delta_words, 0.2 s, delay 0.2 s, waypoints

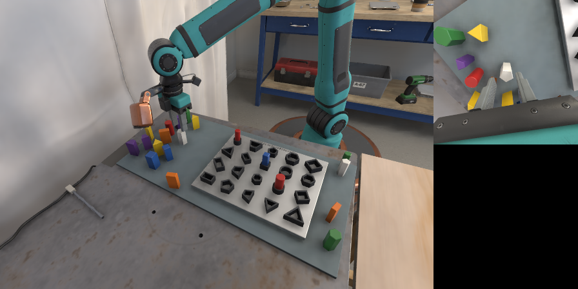R -151 425 601, 0 100 0, 72 0 -69, 39. Camera 1244, -4 65 75, 100 6 0

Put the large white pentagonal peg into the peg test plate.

R down 33
